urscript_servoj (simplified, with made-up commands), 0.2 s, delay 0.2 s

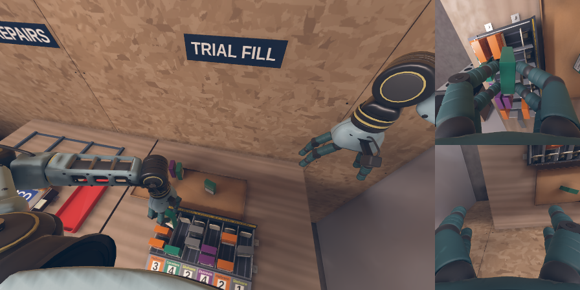R joints 100 50 -85 109 100 -99 -30, 441 -180 443, 0 0 -100, 0 100 0, 112, tips 19 -66 131, 19 66 131, -19 66 131, -19 -66 131. L joints 54 76 -88 136 -114 78 51, 264 250 205, -14 2 -99, 97 -20 -14, 17, tips 19 17 130, 19 -17 130, -19 -16 131, -19 17 130. Torso joints 938. Base. Head 17 49. Camera 128 24 785, 63 20 -75, 30 -95 0
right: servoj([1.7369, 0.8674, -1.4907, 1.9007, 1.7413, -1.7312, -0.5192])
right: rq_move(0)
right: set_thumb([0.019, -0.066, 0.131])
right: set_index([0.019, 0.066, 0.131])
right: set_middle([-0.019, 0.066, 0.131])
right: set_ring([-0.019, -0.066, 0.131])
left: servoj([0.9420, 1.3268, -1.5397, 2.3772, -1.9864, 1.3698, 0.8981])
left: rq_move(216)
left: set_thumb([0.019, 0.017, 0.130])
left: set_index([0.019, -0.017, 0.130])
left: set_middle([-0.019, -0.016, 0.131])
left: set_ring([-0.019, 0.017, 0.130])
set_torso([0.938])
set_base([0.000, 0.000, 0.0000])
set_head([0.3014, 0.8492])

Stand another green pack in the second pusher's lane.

left: servoj([0.8746, 1.2638, -1.5564, 2.4694, -2.0520, 1.3904, 1.3156])
left: rq_move(249)
left: set_thumb([0.019, 0.011, 0.129])
left: set_index([0.019, -0.008, 0.128])
left: set_middle([-0.019, -0.006, 0.127])
left: set_ring([-0.019, 0.008, 0.128])
